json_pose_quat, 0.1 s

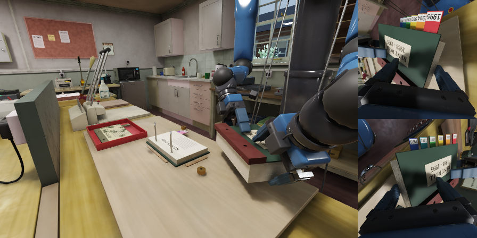R 405 36 107, 28 59 -76, 34 68 65, 94. L 475 174 110, -29 -59 -75, 33 68 -66, 94. Base. Camera 830 349 321, -52 -80 -30, -83 55 -3
{"right": {"position": [0.405, 0.036, 0.107], "rotation": [0.076, 0.213, 0.912, 0.341], "gripper": 0.094}, "left": {"position": [0.475, 0.174, 0.110], "rotation": [0.079, -0.212, -0.912, 0.343], "gripper": 0.094}, "base": [0.000, 0.000, 0.000]}

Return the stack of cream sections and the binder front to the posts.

{"right": {"position": [0.428, 0.001, 0.130], "rotation": [0.073, 0.175, 0.914, 0.358]}, "left": {"position": [0.480, 0.133, 0.129], "rotation": [0.069, -0.174, -0.915, 0.358]}}
